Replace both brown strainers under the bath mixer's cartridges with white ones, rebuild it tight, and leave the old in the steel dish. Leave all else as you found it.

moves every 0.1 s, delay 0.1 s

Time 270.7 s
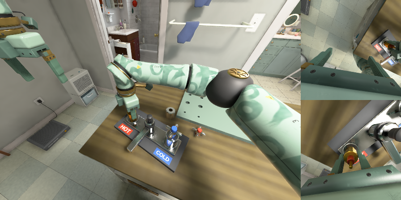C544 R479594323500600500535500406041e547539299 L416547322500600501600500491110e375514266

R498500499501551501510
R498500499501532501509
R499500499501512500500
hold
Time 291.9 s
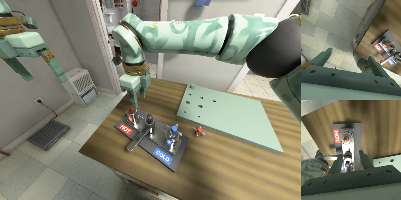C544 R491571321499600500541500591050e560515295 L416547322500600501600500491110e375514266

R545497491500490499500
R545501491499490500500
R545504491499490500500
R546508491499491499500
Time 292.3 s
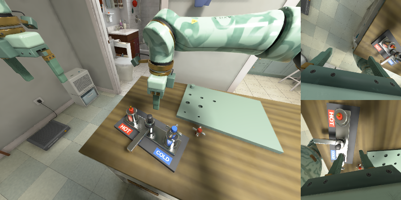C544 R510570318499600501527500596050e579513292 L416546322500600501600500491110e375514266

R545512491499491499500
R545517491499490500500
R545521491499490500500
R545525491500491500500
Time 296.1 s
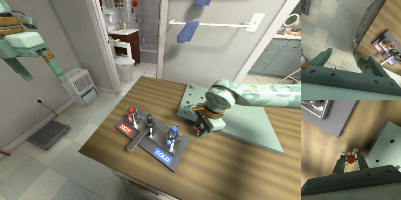C544 R556605309500600501484499599034e617533275 L416546322500600501600500491110e375514266

R494465501
R487466502
R475467504
R465469506
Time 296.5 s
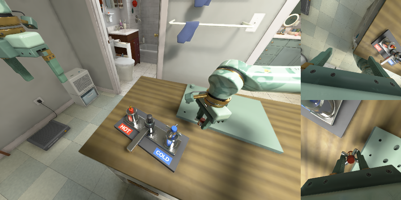C544 R552591310500600501484500599034e616526274 L416546322500600501600500491110e375514266

R456472508
R451474509
R449477509
R449480509
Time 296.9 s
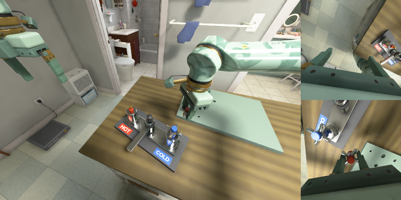C544 R533579314501600500484500599034e602519284 L416546322500600501600500491110e375514266

R450486509501500500500
R450490509
R449494509
R449497509
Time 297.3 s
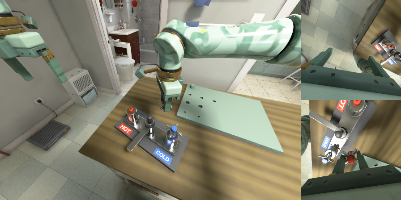C544 R512574318501600500484500599034e582515292 L416546322500600501600500491110e375514266

R449500510
R450503510
R454505509
R460506508
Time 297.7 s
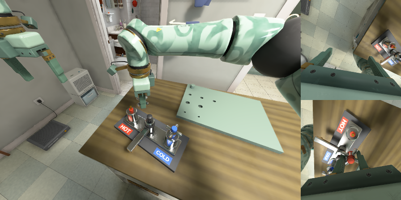C544 R490574321501600499484501599034e560516295 L416546322500600501600500491110e375514266

R472507506
R483508504
R493505502
hold
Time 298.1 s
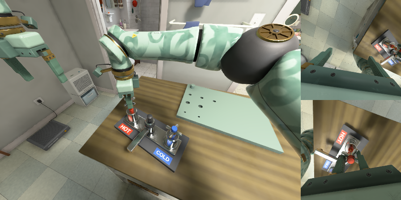C544 R479578323500600499484501599034e546519295 L416546322500600501600500491110e375514266

R500499500501500500500
hold
R501500500
R502502499
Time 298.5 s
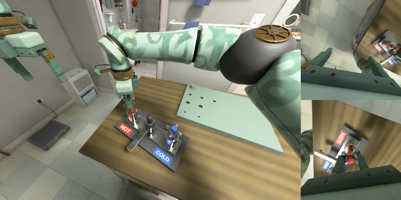C544 R479578324500600500484500599034e545519295 L416546322500600501600500491110e375514266

R502503498
R501504499
R500504500
R500505500
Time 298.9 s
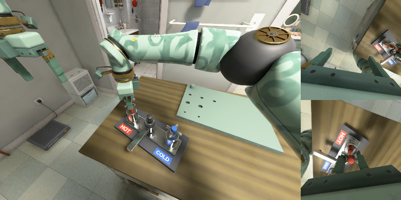C544 R479579323500600500484500599034e546520295 L416546322500600501600500491110e375514266

R501505500
R501506500
R501504500
R501504500
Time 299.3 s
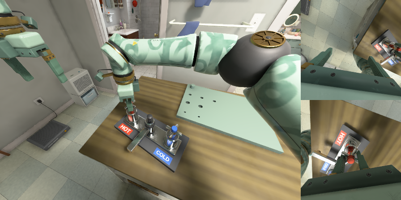C544 R479582323500600500484500599034e546521295 L416547322500600501600500491110e375514266

R501504500
R501505500
R501504500
R501503500
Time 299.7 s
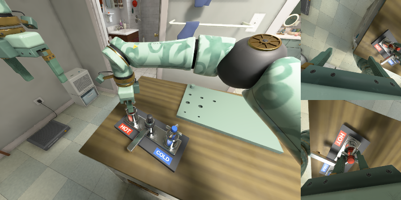C544 R479583323500600500484500599034e546522296 L416546322500600501600500491110e375514266

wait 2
R501504500
R501506500
R501508500
R501510500
R501511500
R501513500
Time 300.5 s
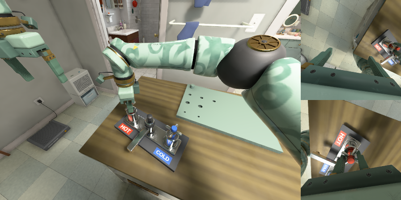C543 R479584324500600500484500599034e546523296 L416547322500600501600500491110e375514267

R501514500
R501516500
R501517500
hold
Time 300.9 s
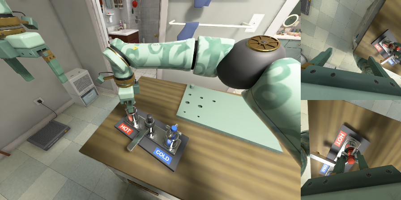C543 R479584324500600501484499599034e546523297 L416546322500600501600500491110e375515267

R500500501 L500501502
hold
hold
hold
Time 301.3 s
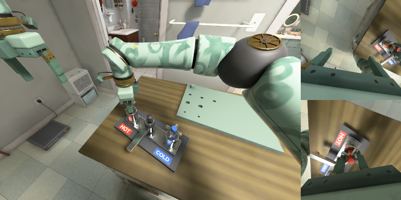C544 R479583323500600501484499599034e546522296 L416547322500600501600500491110e375514266

hold
hold
R501499500
hold
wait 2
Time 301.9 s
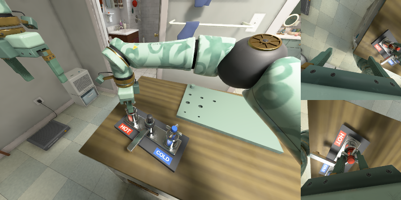C544 R479584323500600501484499599034e546522296 L416547322500600501600500491110e375514266

hold
R501499500499500500516
hold
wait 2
R500496499
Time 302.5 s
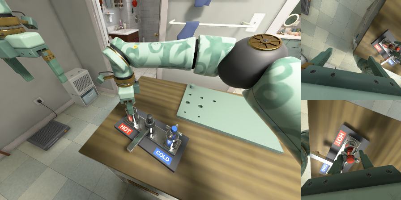C544 R479583324500600500484500599050e546522296 L416547322500600501600500491110e375514266

R500489499
R500482499
R500477499
R501475497
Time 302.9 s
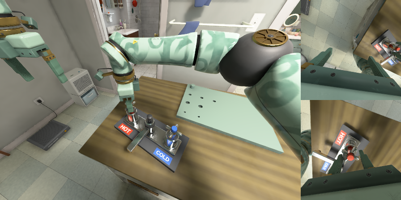C544 R479579323500600500484500599050e546520295 L416547322500600501600500491110e375514266

R504473494
R510473488
R517473479
R522475473499500500500
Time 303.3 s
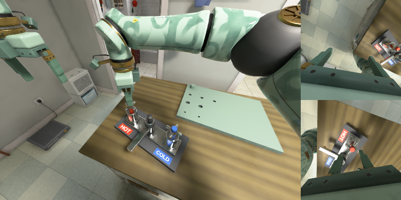C544 R481568321500600501484500599050e549513293 L416547322500600501600500491110e375514266

R523477471
R519481475
R513484482
R507489490
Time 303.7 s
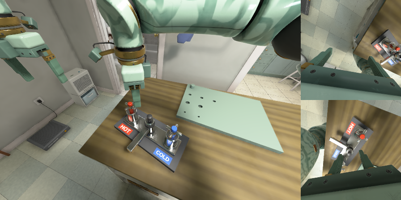C544 R490559310500600500484500599050e560506291 L416547322500600501600500491110e375514266

hold
R501499499
hold
hold
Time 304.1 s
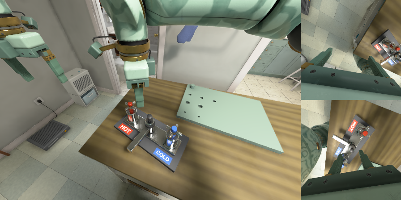C544 R492556308500600500484500599050e562504290 L416547322500600501600500491110e375514266

hold
hold
hold
hold
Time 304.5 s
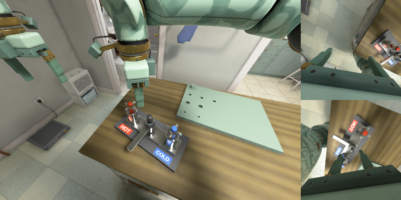C544 R492556308500600500484500599050e562504290 L416547322500600501600500491110e375514266

hold
hold
hold
hold
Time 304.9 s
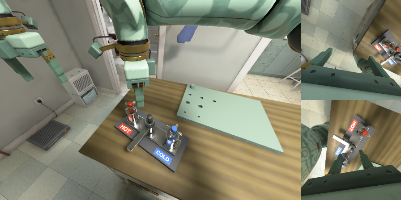C544 R492556308500600500484500599050e562504290 L416547322500600501600500491110e375514266

done
